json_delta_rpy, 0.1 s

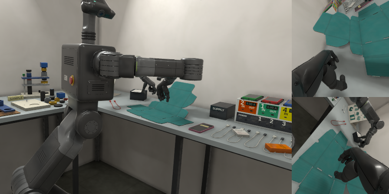R 478 -15 117, 25 -3 -97, -6 100 -5, 37, tips 15 21 124, 21 73 126, 4 73 125, -12 73 122, -28 75 109. L 612 332 74, 0 0 -100, -56 83 0, 30, tips 16 -16 107, 16 -78 107, 6 -44 74, -10 -40 66, -22 -39 60. Base. Camera -407 -1064 395, 57 80 -19, 82 -57 5

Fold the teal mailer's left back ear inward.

{"right": {"position": {"x": 0.7, "y": -0.1, "z": -0.3}}, "left": {"position": {"x": 0.7, "y": -0.1, "z": -0.4}, "grip": 0.32}}
